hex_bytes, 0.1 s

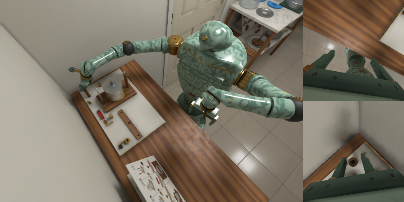R -496 864 606, -51 86 -7, -13 0 99, 44. L 243 757 329, 1 100 0, -79 0 61, 110. Base. Camera 1004, -2 87 49, 100 2 0

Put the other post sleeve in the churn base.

7F180281680080080099D800800800800800800000800800800
